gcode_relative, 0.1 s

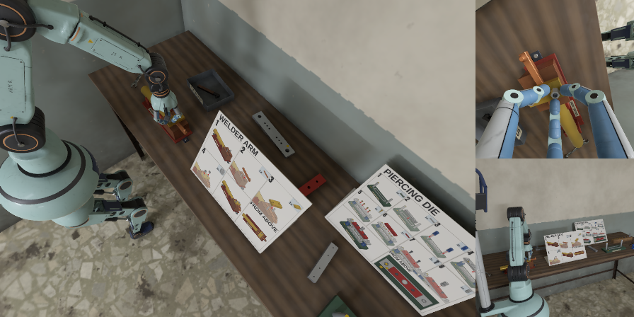R 395 -99 106, 0 0 -100, -65 76 0, 20, tips 0 -18 147, 16 9 146, -15 9 146. Base. Camera 213 -737 930, 32 36 -88, 81 -59 6

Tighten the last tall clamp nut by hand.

G91 G1 X0.0 Y0.0 Z0.0 A0.0 B0.0 C0.0 S11.4
